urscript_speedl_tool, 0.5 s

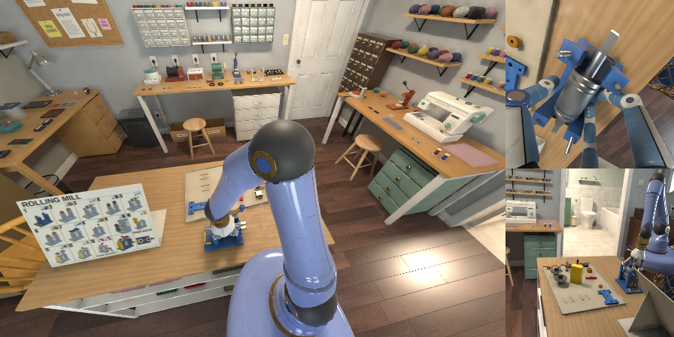R -112 693 305, -2 99 16, 19 16 -97, 44, tips 0 -58 146, 15 8 147, -13 8 147. Base. Camera 784, 0 72 70, 100 0 0

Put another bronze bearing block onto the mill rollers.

speedl(in_tool([0.001, 0.001, -0.025, 0.00, 0.00, 0.00]), a=5)
rq_move(180)
set_thumb([0.000, 0.000, 0.000])
set_index([0.000, 0.000, 0.000])
set_middle([0.000, 0.000, 0.000])
set_base([0.000, 0.000, 0.000])
